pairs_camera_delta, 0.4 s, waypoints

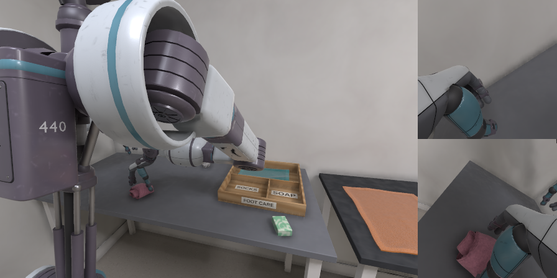R -354 240 1003, 5 95 30, -86 -11 50, 119, tips 21 -12 152, 30 127 154, 5 128 155. L -510 69 1281, 8 90 42, -30 42 -86, 38, tips 22 -29 153, 30 -87 155, 6 -87 154. Base. Camera 558, -4 -96 -29

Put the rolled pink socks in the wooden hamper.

R: position x=+0 y=+22 z=+8 rotation rx=+0.1 ry=+0.1 rz=-0.1 grip=-14 thumb thumb_x=+0 thumb_y=+8 thumb_z=+1 index index_x=+0 index_y=-6 index_z=+0 middle middle_x=+0 middle_y=-5 middle_z=+0 | L: position x=+0 y=+0 z=+0 grip=+1 thumb thumb_x=+0 thumb_y=+0 thumb_z=+0 middle middle_x=+0 middle_y=+0 middle_z=+1 | base forward=+0 left=+0 turn_left=+0.0
